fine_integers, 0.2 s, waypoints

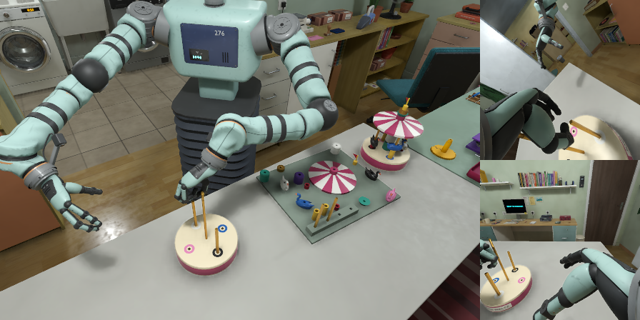R 646 -121 200, -35 62 -70, 88 47 -2, 81, tips 13 -10 103, 18 89 104, 3 90 105. L 545 69 157, 9 -4 -99, -75 66 -10, 9, tips 15 -24 91, 15 -55 92, 5 -37 62. Base. Camera 1002 263 711, -75 -12 -65, -18 98 2
64589,-12088,19993,-12418,-20581,-4999,8060,1274,-1040,10329,1781,8904,10426,342,8968,10526,54496,6894,15654,-12689,27966,-1146,899,1461,-2407,9073,1462,-5481,9160,536,-3652,6194,0,0,0

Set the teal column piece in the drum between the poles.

64574,-12087,20013,-12427,-20589,-4995,8060,1258,-1031,10331,1785,8896,10429,337,8961,10529,53944,7505,20491,-13066,27561,-850,886,1469,-2415,9073,1458,-5476,9152,535,-3658,6212,-5,-2,-1
